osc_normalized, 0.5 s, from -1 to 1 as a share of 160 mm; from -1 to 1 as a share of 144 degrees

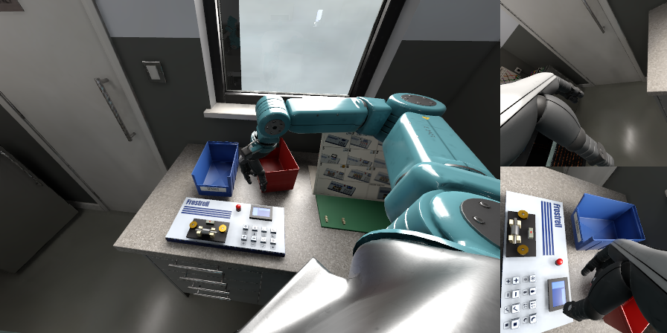R 374 -274 193, -36 -1 -93, 93 3 -36, 34, tips 15 13 124, 15 81 126, 6 44 74. L 419 320 352, 0 0 -100, -100 0 0, 96, tips 15 12 123, 21 -106 124, 4 -106 125. Base. Head -37 41. Camera 104 -51 567, 60 -45 -66, -60 -80 0

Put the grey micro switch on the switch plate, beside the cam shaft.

[-0.004, -0.012, 0.013, 0.001, 0.002, -0.002, 0.30, 0.000, 0.000, 0.000, 0.000, 0.000, 0.000, 0.000, 0.000, 0.000, 0.000, 0.000, 0.000, 0.000, 0.000, 0.000, -1.00, 0.000, 0.000, 0.000, 0.000, 0.000, 0.000, 0.000, 0.000, 0.000, 0.000, 0.000, 0.000, 0.000, 0.000]
